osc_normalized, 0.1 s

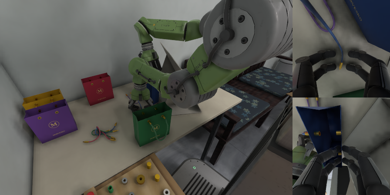R 463 -8 142, -31 1 -95, -4 -100 0, 0, tips 19 -7 147, 18 9 147, -18 9 147, -18 -7 148. L 427 120 1, 0 1 -100, -65 -76 0, 26, tips 19 22 131, 18 -20 130, -18 -19 131, -18 20 130. Base. Camera -17 477 509, 60 -54 -59, -67 -74 -2

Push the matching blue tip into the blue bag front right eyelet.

[0.000, 0.000, 0.000, 0.000, 0.000, 0.000, 1.00, 0.000, 0.041, -0.017, 0.000, -0.059, -0.029, 0.000, -0.053, -0.023, 0.000, 0.052, -0.029, 0.000, 0.005, -0.013, 0.000, 0.000, 0.000, 0.71, 0.000, -0.014, 0.000, 0.000, 0.008, 0.000, 0.000, 0.009, 0.000, 0.000, -0.009, 0.000, 0.000, 0.000, 0.000]
